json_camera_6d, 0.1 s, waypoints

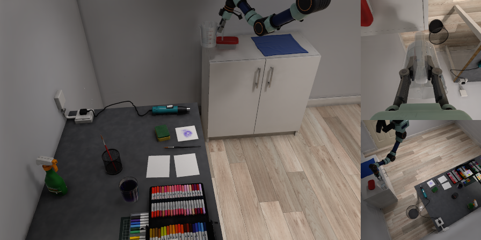R 262 -600 1988, -31 74 60, 2 64 -77, 19. Base. Camera 1107, -4 -76 -64
{"arm": {"position": [0.262, -0.600, 1.988], "rotation": [0.950, 0.228, 0.212, 0.019, 0.638, -0.770], "gripper": 0.019}, "base": [0.000, 0.000, 0.000]}

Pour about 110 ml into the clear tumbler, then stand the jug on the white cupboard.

{"arm": {"position": [0.260, -0.600, 1.987], "rotation": [0.950, 0.227, 0.213, 0.020, 0.639, -0.769], "gripper": 0.000}, "base": [-0.030, -0.035, -0.097]}
